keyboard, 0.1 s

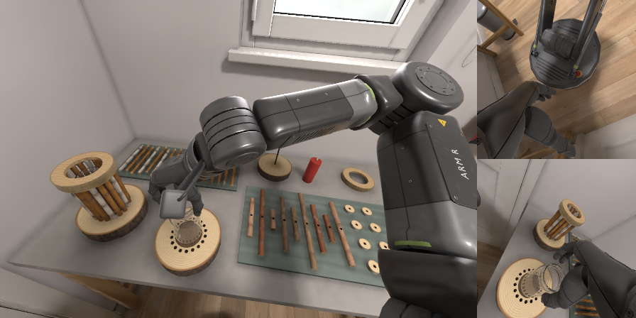R -103 310 207, 0 100 1, -93 -1 36, 68, tips 15 5 124, 24 88 126, 6 88 125, -10 40 65, -21 39 59. L -298 631 -65, -48 88 -4, -88 -48 2, 96, tips 15 12 123, 21 -106 124, 4 -106 125, -13 -107 122, -28 -104 102. Base. Head -24 32. Camera 1270, 5 65 76, 100 -7 0

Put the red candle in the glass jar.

R> r9
